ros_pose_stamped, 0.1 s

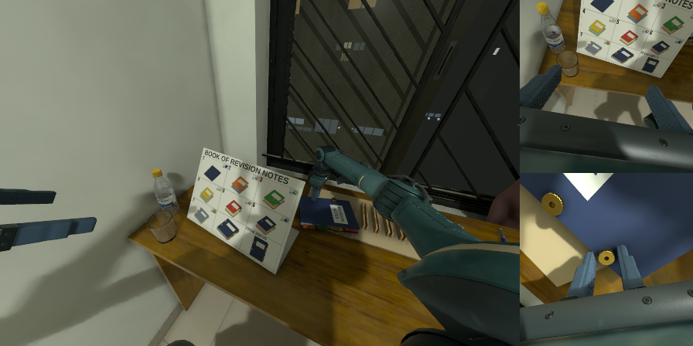R 558 -482 803, 1 0 -100, -50 87 -1, 29. L 403 175 1113, 54 -56 -63, -75 -67 -5, 110. Base. Camera 112 -34 1307, 77 -32 -55, -38 -93 0
right_pose: {position: {x: 0.5582, y: -0.4822, z: 0.8025}, orientation: {x: -0.258, y: 0.966, z: -0.002, w: 0.003}}
right_gripper: {position: 0.0287}
left_pose: {position: {x: 0.4026, y: 0.1753, z: 1.1133}, orientation: {x: 0.819, y: -0.379, z: 0.402, w: 0.155}}
left_gripper: {position: 0.1100}
base: {forward: 0.0000, left: 0.0000, turn_left: 0.000}

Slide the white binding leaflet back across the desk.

right_pose: {position: {x: 0.5585, y: -0.4818, z: 0.8028}, orientation: {x: -0.484, y: 0.875, z: -0.003, w: 0.002}}
base: {forward: 0.0001, left: 0.0001, turn_left: 0.000}
